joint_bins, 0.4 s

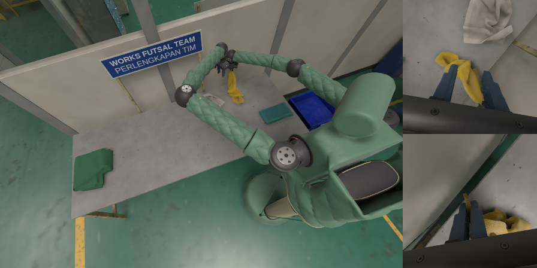R joints 80 2 -93 40 70 -76 -101, 1069 25 986, 22 -17 -96, -60 -80 0, 4. L joints 102 37 -107 87 99 -80 -22, 889 204 1170, 0 0 -100, 94 35 0, 38. Torso joints 834. Base. Camera -75 601 2160, 46 -7 -88, -33 -94 -9

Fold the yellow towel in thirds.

128 129 128 129 128 128 129 0 128 128 128 129 128 128 128 88 128 128 128 128
